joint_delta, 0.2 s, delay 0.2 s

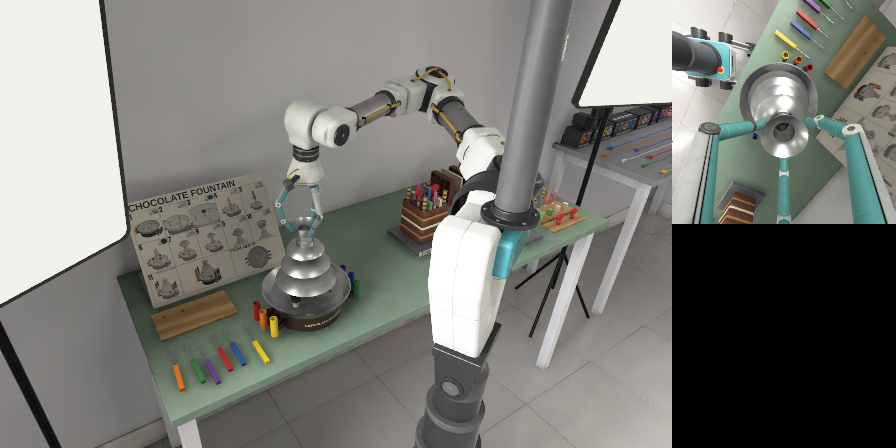R joints 110 46 -98 129 99 -88 105, 476 -130 269, 8 -3 -100, 92 -38 9, 41, tips 0 -26 198, 23 14 198, -23 14 198. Torso joints 391. Base. Camera -134 688 907, 45 -72 -52, -84 -54 1

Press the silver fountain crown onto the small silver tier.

R488499492501484508501499t500541484i450469472m551470472 B500500500
